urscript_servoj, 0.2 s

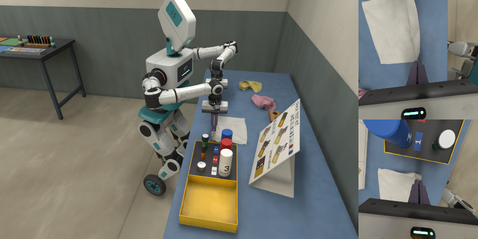R joints 109 56 -100 100 -76 91 -65, 462 -275 91, 1 7 -100, -94 -33 -3, 2. L joints 106 9 -91 99 -77 86 19, 381 -41 91, 5 -5 -100, -94 -33 -3, 2. Torso joints 279. Base. Camera 813 -1298 888, -40 72 -57, 88 48 -1
servoj([1.9059, 0.9710, -1.7424, 1.7469, -1.3235, 1.5905, -1.1399]) # right
rq_move(250) # right
servoj([1.8576, 0.1622, -1.5946, 1.7339, -1.3402, 1.4985, 0.3295]) # left
rq_move(251) # left
set_torso([0.279])
set_base([0.000, 0.000, 0.0000])

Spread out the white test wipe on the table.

servoj([1.9231, 0.9154, -1.7116, 1.6666, -1.3016, 1.6087, -1.1558]) # right
rq_move(246) # right
servoj([1.8912, 0.1892, -1.5746, 1.6972, -1.3300, 1.5362, 0.2725]) # left
rq_move(248) # left
set_base([0.000, 0.000, 0.0001])
